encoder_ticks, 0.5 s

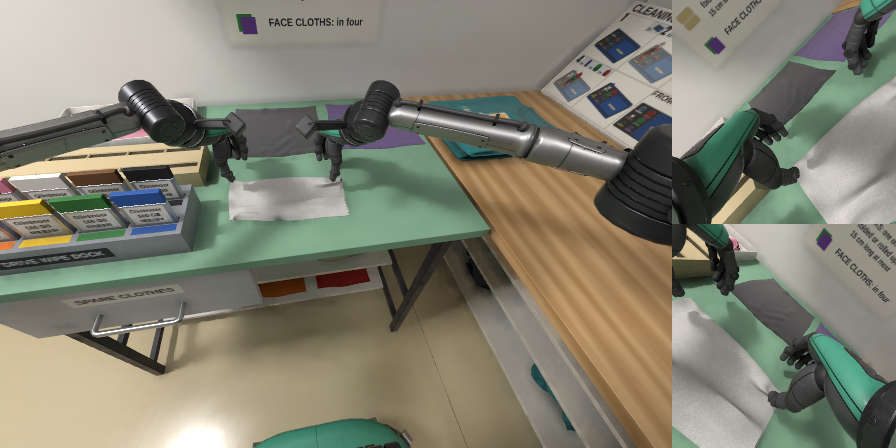R joints 93 40 -89 92 53 -52 52, 651 -91 846, 9 8 -99, 97 22 11, 52, tips 15 13 125, 21 80 126, 4 80 125, -13 81 122, -28 83 110. L joints 97 39 -93 85 61 -46 42, 673 105 848, 9 -7 -99, -95 29 -11, 52, tips 14 -14 124, 21 -80 125, 4 -81 126, -13 -81 122, -27 -83 109. Torso joints 179. Base. Head -10 38. Camera 174 -15 1218, 63 -14 -76, -17 -98 4
3112,2498,1036,3090,2651,1452,2639,52,15,13,125,21,80,126,4,80,125,-13,81,122,-28,83,110,3155,2488,985,3017,2743,1522,2530,52,14,-14,124,21,-80,125,4,-81,126,-13,-81,122,-27,-83,109,179,0,0,2048,1935,2481

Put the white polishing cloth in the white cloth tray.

3119,2494,1037,3083,2709,1407,2613,43,15,19,124,21,76,126,4,78,125,-13,77,122,-28,80,110,3161,2476,986,3019,2795,1475,2500,43,15,-19,124,21,-77,125,4,-77,125,-13,-77,122,-27,-79,109,179,0,0,2048,1933,2481
